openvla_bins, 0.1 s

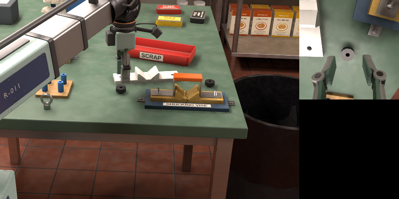R -74 -74 1404, -3 88 47, 25 46 -85, 46. Base. Camera 653, 4 -88 -46

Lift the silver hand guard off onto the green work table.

142 122 121 128 134 131 121 128 128 128
